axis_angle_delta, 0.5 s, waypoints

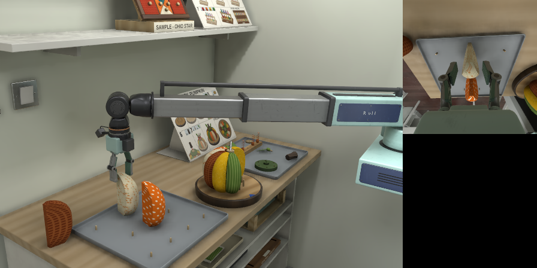R 764 657 139, 0 0 -100, -1 -100 0, 54. Base. Camera -81 1462 661, 53 -79 -32, -82 -56 2

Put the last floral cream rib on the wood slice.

position: 0.0 0.0 -0.3; rotation: 0.05 -0.06 1.00 0.5; gripper: 1.4
base: 0.0 0.0 0.0
